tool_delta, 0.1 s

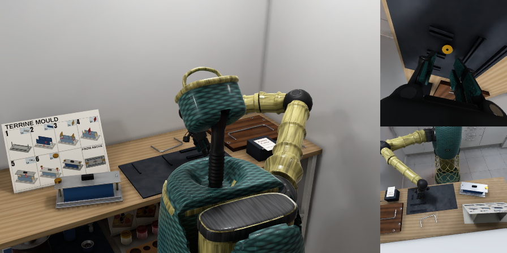R 81 993 1841, 34 92 19, -49 0 87, 42. Base. Camera 1073, 1 43 90, 100 -1 0

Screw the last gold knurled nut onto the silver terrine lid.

R503500506 B500500500
